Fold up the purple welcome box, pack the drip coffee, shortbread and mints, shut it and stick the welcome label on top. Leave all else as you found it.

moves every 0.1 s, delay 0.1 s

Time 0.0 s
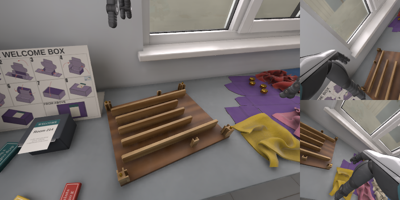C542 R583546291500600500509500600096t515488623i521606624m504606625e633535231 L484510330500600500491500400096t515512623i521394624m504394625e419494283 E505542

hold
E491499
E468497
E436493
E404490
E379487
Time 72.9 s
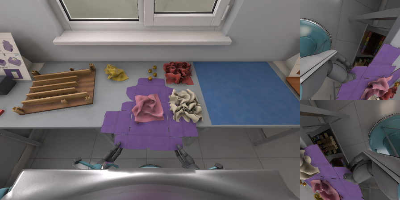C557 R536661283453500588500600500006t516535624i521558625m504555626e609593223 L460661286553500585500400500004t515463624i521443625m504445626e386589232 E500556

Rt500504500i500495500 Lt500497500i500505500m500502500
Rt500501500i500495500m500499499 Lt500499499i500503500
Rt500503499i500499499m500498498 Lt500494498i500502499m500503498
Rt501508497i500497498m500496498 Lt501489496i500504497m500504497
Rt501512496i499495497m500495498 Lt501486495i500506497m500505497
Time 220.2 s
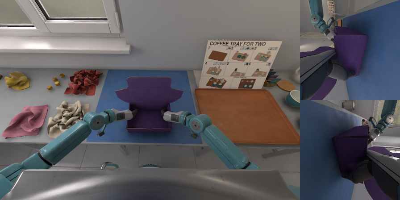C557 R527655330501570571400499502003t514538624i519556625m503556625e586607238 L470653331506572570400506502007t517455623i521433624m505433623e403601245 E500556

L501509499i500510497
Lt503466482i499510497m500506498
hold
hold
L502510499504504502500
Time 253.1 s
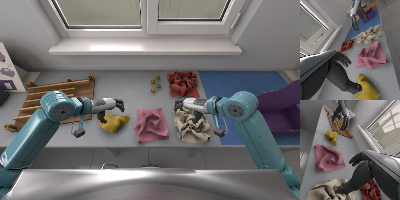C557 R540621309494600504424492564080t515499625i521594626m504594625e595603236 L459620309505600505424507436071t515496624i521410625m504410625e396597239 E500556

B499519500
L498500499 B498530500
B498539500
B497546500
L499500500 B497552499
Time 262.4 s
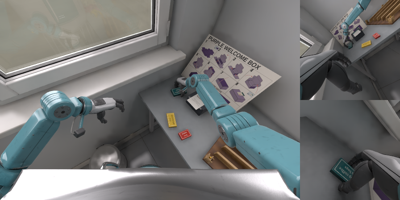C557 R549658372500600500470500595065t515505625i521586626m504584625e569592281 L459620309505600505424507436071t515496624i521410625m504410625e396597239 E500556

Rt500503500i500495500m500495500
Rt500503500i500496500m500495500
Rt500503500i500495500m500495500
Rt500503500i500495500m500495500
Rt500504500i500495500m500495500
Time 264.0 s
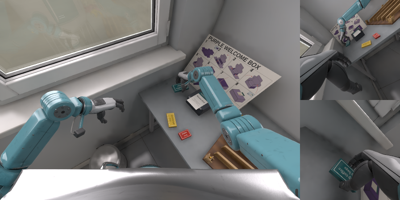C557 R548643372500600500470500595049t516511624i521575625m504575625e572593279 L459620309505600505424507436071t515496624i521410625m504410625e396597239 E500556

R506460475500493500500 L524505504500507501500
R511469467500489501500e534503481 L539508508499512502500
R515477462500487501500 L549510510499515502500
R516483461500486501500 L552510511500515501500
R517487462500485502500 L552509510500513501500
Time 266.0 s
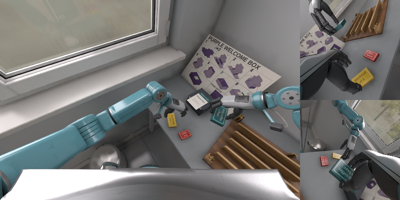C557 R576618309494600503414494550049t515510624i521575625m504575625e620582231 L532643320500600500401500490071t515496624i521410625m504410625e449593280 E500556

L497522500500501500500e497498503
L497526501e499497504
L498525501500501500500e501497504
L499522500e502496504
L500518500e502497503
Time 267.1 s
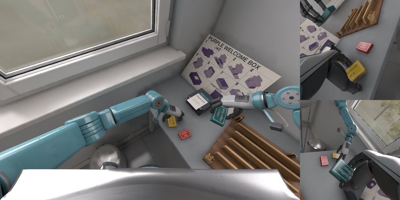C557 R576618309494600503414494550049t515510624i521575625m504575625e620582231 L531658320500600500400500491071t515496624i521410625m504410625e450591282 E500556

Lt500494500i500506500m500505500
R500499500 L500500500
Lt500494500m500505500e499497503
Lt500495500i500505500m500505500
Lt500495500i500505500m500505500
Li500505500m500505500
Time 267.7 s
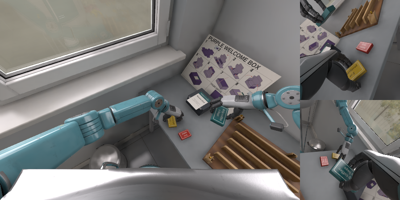C557 R576618309494600503414494550049t515510624i521575625m504575625e620582231 L531658320500600500400500491057t515489624i521417625m504416625e449591283 E500556

Lt500496500i500505500m500505500
Lt500496500i500505500m500505500
Lt500496500i500505500m500505500
Lt500496500i500505500m500505500
Lt500496500i500505500m500505500
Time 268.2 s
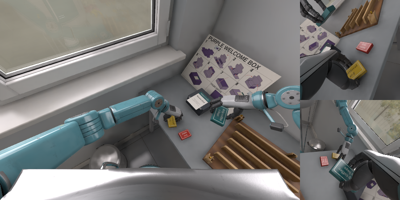C557 R576618309494600503414494550049t515510624i521575625m504575625e620582231 L531658320500600500400500491043t515483624i521425625m504424625e449591283 E500556

Lt500501500i500499500m500505500
Lt500498500i500501500m500501500
Lt500491499i500505499m500502499
Lt501484497i500510498m500503498
Lt501483497i500510498m500504498
L500494500i499511498m500506499
L500482500e491493508
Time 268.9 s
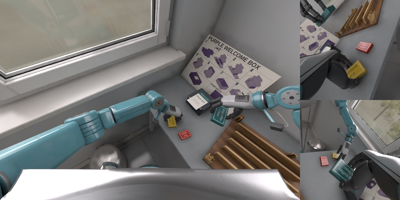C557 R576618309494600503414494550049t515510624i521575625m504575625e620582231 L531658320500600500400500491040t515482624i521427625m504426625e449591283 E500556

R500500500 L498470500
L494461500t501484497
R499501500 L485458499500499500500
R497501500 L473460498500497500500
R493501500500501500500 L463467496500493499500
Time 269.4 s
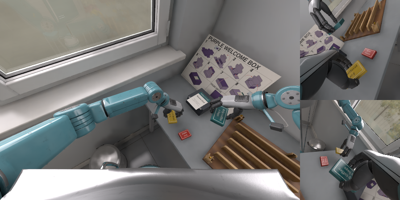C557 R576618309494600503414493550049t515510624i521575625m504575625e620583231 L526640320500600501400500490040t515482624i521427625m504427625e436586288 E500556

R489501500500502500500 L456475494500489499500e452503489
R486502500500502500500 L452481491500487499500
R483502500500502500500 L450485490500486498500
R481502500500503500500e491510502 L449487491500486498500
R478502500501503500500 L449488492500486499500
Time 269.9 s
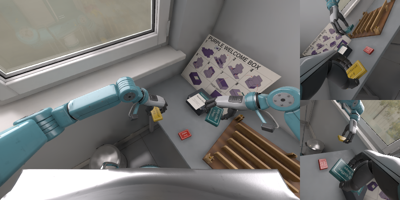C557 R570619309494600503415494553049t515510624i521575625m504575625e618585232 L505628316502600502404503471040t515482624i521427625m504427625e415587281 E500556

R474502500500504500500 L449489492500486499500
R470502500500504500500 L449490492500487499500
R465501500500505500500 L450491493500488499500
R461501500500505500500 L450493493500488499500
R462501500500505500500 L454495493500488499500
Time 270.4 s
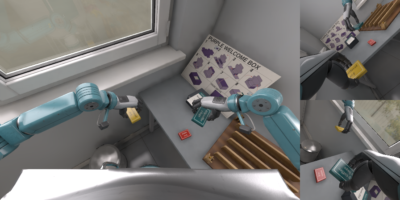C557 R553620309495600504420494560049t515510624i521575625m504575625e609594236 L475622312505600504416506447040t515482624i521427625m504427625e386579262 E500556

R465501500501505500500e475519509 L460496494500490499500
R474500499 L472497496500493500500
R487500500500501501500 L487499498
hold
R501500500
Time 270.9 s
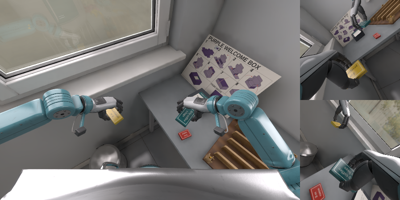C557 R540620309495600504424493564049t515510624i521575625m504575625e602599239 L460620310505600505423507436040t515482624i521427625m504427625e377572254 E500556

Ri499489498m501493499
B499499498
B497496491
B493491482
B490487472
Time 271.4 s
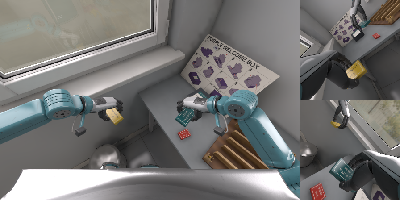C557 R540620309495600504424493564049t515510624i521575625m504575626e603599237 L460620309505600504423507436040t515482624i521427625m504427625e379572254 E500556

B487483463
Lt500484497 B484480455
B480477448
B478474441
B476471435
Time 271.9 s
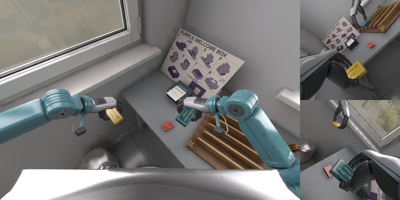C557 R540620309494600504424493564049t515510624i521575625m504575626e604599235 L460620309505600504423507436040t515482624i521427625m504427625e380572256 E500556

B474469430
B472468427
B471467424
B470466422
B470466422
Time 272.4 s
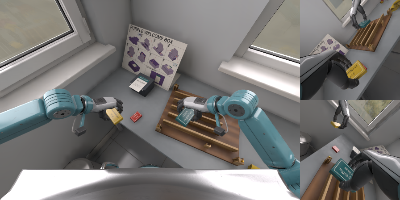C557 R540620309494600504424493564049t515510624i521575625m504575626e602599239 L460620310505600504423506436040t515482624i521427625m504426625e377572254 E500556

B471466423
R499500500500500499500 B472467425
B473469428
B475471433
B477473438
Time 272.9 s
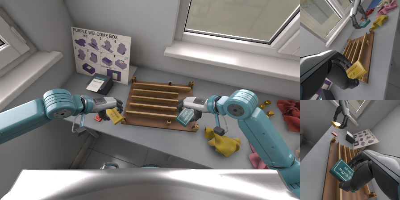C557 R540620309495600504424493564049t515510624i521575625m504575626e603599236 L460620310505600504423506436040t515482624i521427625m504426625e380572256 E500556

B479475444
R500500500 L499500500500500499500 B482478451
B485482459
L499500501 B489486468
B492489477
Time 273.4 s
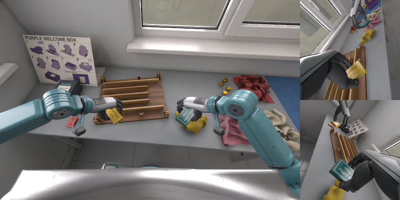C557 R540620310495600504424493564049t515510624i521575625m504575626e602599238 L460620310505600504423507436040t515482624i521427625m504426625e378572255 E500556

B495493486
hold
B500498500
B501494501
B500489500
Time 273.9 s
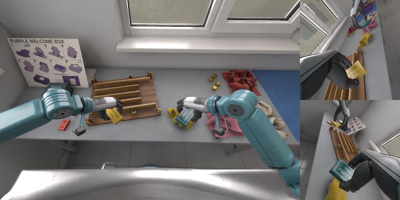C557 R540620309495600504424494564049t515510624i521575625m504575626e603599240 L460620310506600504423507436040t515482624i521427625m504426626e378572254 E500556

B500484500
B500480500
B500476500
B499472500
B499468500
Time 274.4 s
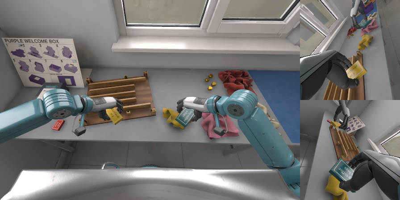C557 R540620309495600504424494564049t515510624i521575625m504575626e602599239 L460620310506600504423507436040t515482624i521427625m504426626e378572254 E500556

B500464500
L500500500 B500461500
B500457500
B500454500
B500450500
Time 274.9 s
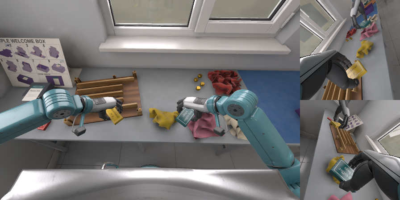C557 R540620309495600504424494564049t515510624i521575625m504575626e604599239 L460620310506600504423507436040t515482624i521427625m504426626e380572254 E500556

B500447500
B500445500
B500442500
B499439500
B499437500
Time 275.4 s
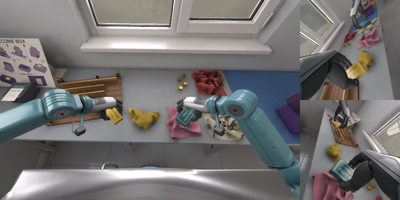C557 R540620309495600504424494564049t515510624i521575625m504575626e605599239 L460620310506600504423507436040t515482624i521427625m504426626e381572254 E500556

B500435500
B500433500
B500431500
B500430500
B500429500
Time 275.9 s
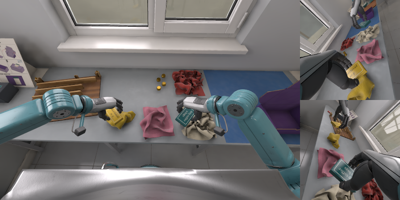C557 R540620309495600504424494564049t515510624i521575625m504575626e606599239 L460620310506600504423507436040t515482624i521427625m504426626e381572254 E500556

B499428500
B499428500
B500428500
B500427500
B500427500
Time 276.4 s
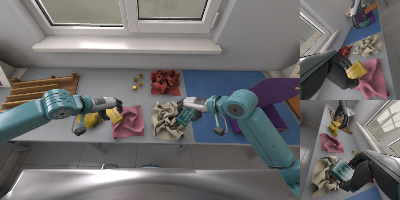C557 R540620310495600504424493564049t515510624i521575625m504575626e606599240 L460620310506600504423507436040t515482624i521427625m504426626e381572254 E500556

B500428500
B500428500
B500429500
B500431500
B499432500
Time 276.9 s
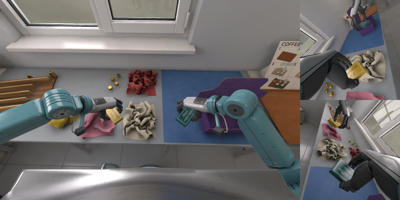C557 R540620309495600504424493564049t515510624i521575625m504575626e601599239 L460620310505600504423507436040t515482624i521427625m504426626e377572254 E500556

B499433500
B500435500
B500438500
B500440500
B500443500
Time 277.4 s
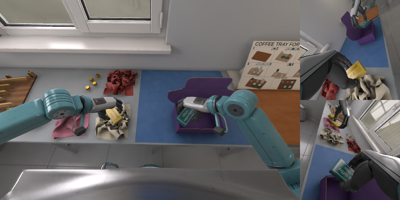C557 R540620309495600504424493564049t515510624i521575625m504575626e601599239 L460620310505600504423507436040t515482624i521427625m504426626e377572254 E500556

B500445500
B500448500
B500452500
B500455500
B500458500
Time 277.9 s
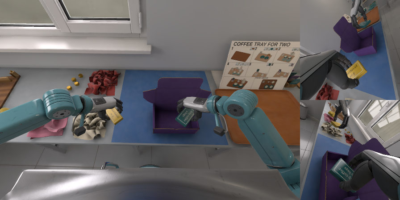C557 R540620309495600504424493564049t515510624i521575625m504575626e604599239 L460620310505600504423507436040t515482624i521427625m504426626e379572254 E500556

B500462500
Lt502484497i500510498m500506498 B500466500
B499469500
B499473500
B500478500
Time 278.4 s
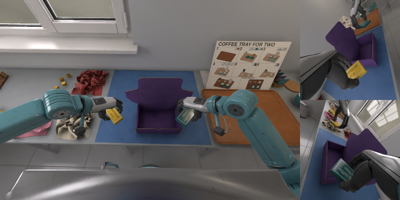C557 R540620309495600504424493564049t515510624i521575625m504575626e601599239 L460620310505600504423507436040t515482624i521427625m504427625e377572254 E500556

B500482500
B500486500
B500490500
B500494500
hold
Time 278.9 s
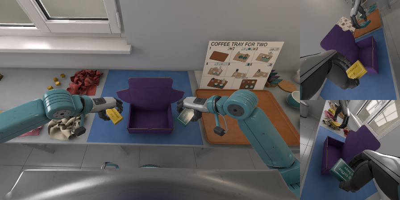C557 R540620309495600504424493564049t515510624i521575625m504575626e601599240 L460620310505600504423507436040t516482624i521427625m504427625e377572254 E500556

hold
R492501503500491499500
R485502506499482498500
R479504508499476498500
R474506509499472498500t502517498m500492497
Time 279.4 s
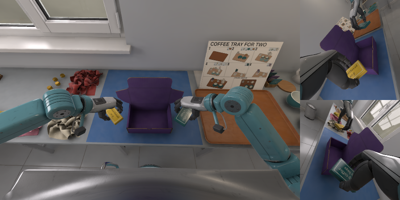C557 R536621311496600503414496550049t515510624i521575625m504575626e600598249 L460620310505600504423507436040t516482624i521427625m504427625e377572254 E500556

R468509511499470498500
R463513512499471497500
R460518513499477498500
R461520512500485499500
R466521509500493499500t499518498i500490498
